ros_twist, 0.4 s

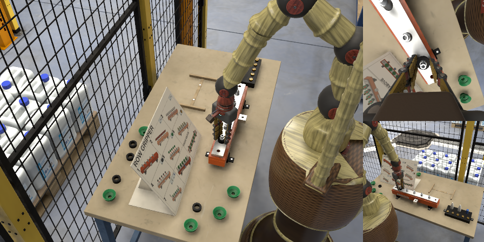R 392 128 932, 0 0 -100, -99 13 0, 33. Base. Camera -142 1054 2136, 44 -54 -72, -79 -61 -2

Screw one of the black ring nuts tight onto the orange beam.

twist: {linear: {x: 0.000, y: 0.000, z: 0.000}, angular: {x: 0.02, y: 0.00, z: -1.71}}
gripper: {position: 0.022}
cmd_vel: {linear: {x: 0.000, y: 0.000}, angular: {z: 0.000}}
